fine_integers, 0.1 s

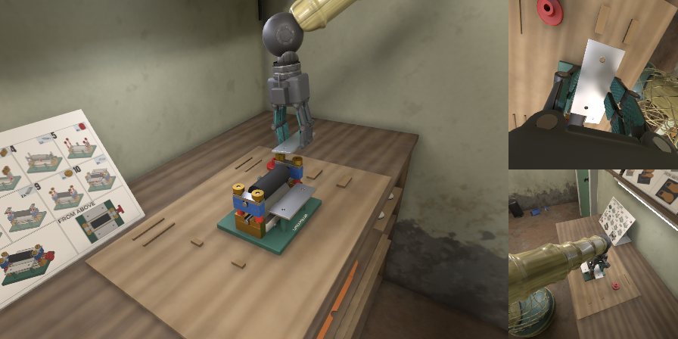R 718 -348 173, -12 2 -99, -97 19 12, 51. Base. Camera 519 302 464, 38 -79 -48, -91 -40 -5
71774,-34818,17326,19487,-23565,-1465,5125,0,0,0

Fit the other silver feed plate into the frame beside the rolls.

75853,-31367,17581,19350,-23390,-1941,4123,19,10,5
